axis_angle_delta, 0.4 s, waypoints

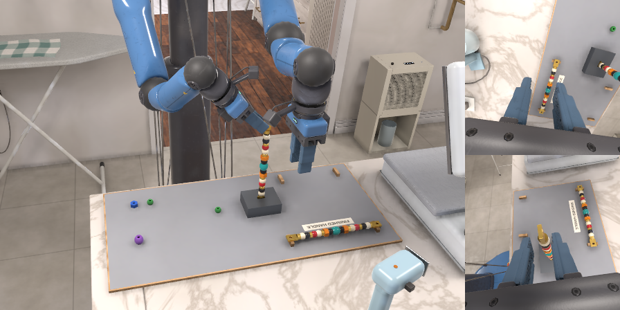R 509 73 293, -4 70 -71, 100 6 0, 28. L 728 96 322, 0 0 -100, -100 -5 0, 32. Base. Camera 1511 -282 921, -79 23 -57, 25 97 3

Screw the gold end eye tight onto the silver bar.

right position: 0.1 -4.8 0.1; rotation: 0.71 0.69 -0.13 0.4
left position: 0.0 -0.1 0.0
base: 0.0 0.0 0.0
